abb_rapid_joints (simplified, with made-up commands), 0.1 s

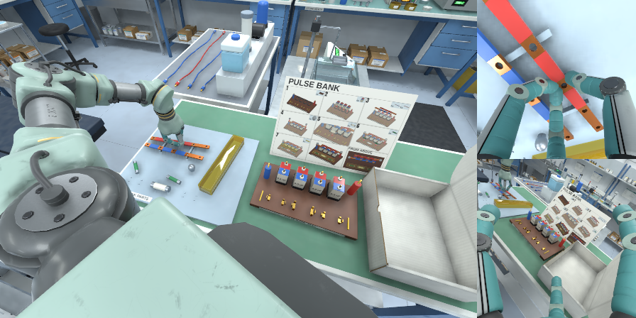R joints -12 32 58 140 -88 99 -144, 279 -275 332, 52 84 -12, 84 -53 -11, 142, tips 0 -82 147, 71 41 147, -71 41 147. L joints 83 82 -114 84 -108 67 7, 371 601 29, 4 2 -100, 93 37 5, 6, tips 0 21 146, 1 -5 143, -6 -4 142. Torso joints 453. Base. Head 39 51. Camera 82 49 633, 49 39 -78, 62 -78 0
T_ROB_R: MoveAbsJ [-12.4,32.1,57.6,139.7,-87.8,98.8,-143.7], v10, fine, tool0;
T_ROB_R: g_MoveTo 142.1;
T_ROB_R: Set_thumb [0.0,-81.8,146.7];
T_ROB_R: Set_index [70.7,40.8,146.7];
T_ROB_R: Set_middle [-70.7,40.8,146.7];
T_ROB_L: MoveAbsJ [82.9,81.7,-113.6,84.4,-107.7,66.7,6.6], v10, fine, tool0;
T_ROB_L: g_MoveTo 6.1;
T_ROB_L: Set_thumb [0.0,20.6,145.6];
T_ROB_L: Set_index [0.9,-4.9,142.9];
T_ROB_L: Set_middle [-6.2,-4.3,141.7];
Set_torso [453.4];
Set_base [0.0,0.0,0.0];
Set_head [38.6,51.1];

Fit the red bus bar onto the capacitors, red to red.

T_ROB_L: MoveAbsJ [83.0,81.8,-113.5,84.5,-107.9,67.0,6.5], v10, fine, tool0;
T_ROB_L: g_MoveTo 24.1;
T_ROB_L: Set_thumb [0.0,-8.4,128.1];
T_ROB_L: Set_index [-25.5,15.2,114.3];
T_ROB_L: Set_middle [19.4,10.7,118.7];
